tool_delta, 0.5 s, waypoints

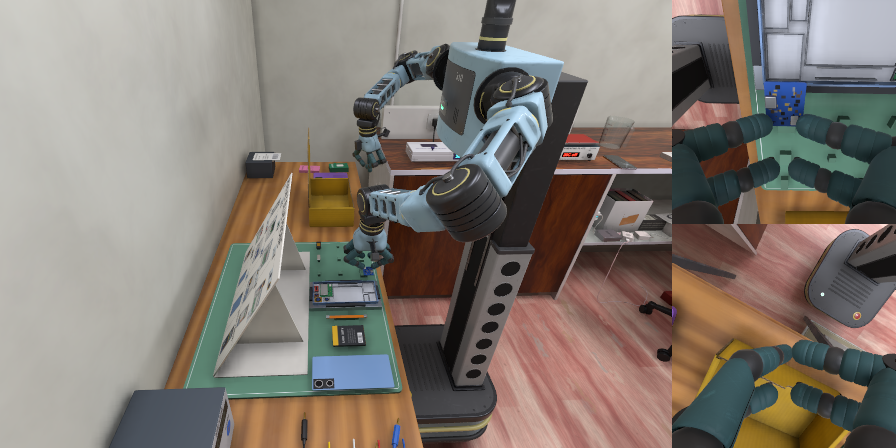R 131 535 1211, 12 99 8, 55 0 -84, 0, tips 1 0 133, 19 13 106, -19 13 105, -19 -12 105. L 93 621 766, -1 99 15, -100 0 -6, 15, tips 19 16 109, 19 -15 109, -19 -11 107, -19 11 107. Base. Camera 676, 1 54 84, 100 -2 0

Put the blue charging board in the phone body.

R500500500t500500500i500500500m500501500r500501500 L526499524500501499485t500497498i500506497m500500500r500500500 B500500500
